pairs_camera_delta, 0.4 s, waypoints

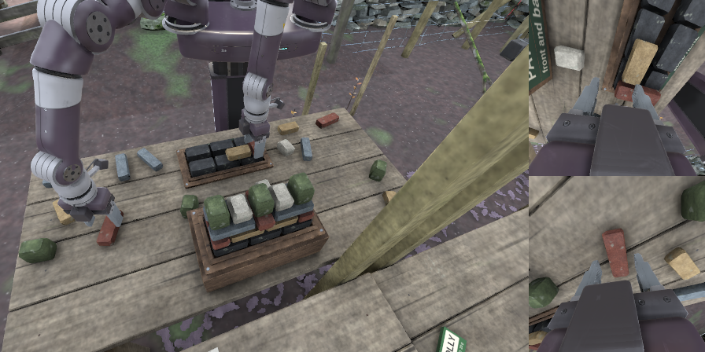R -427 117 692, -8 60 79, -100 -2 -9, 61. L -35 -95 838, -8 60 79, -46 -73 51, 62. Base. Camera 1513, 8 -61 -79

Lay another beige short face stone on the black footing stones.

R: position x=+0 y=+0 z=+0 | L: position x=+141 y=+44 z=-8 rotation rx=+2.0 ry=-11.5 rz=-15.4 grip=+1 | base forward=+0 left=+0 turn_left=+0.0
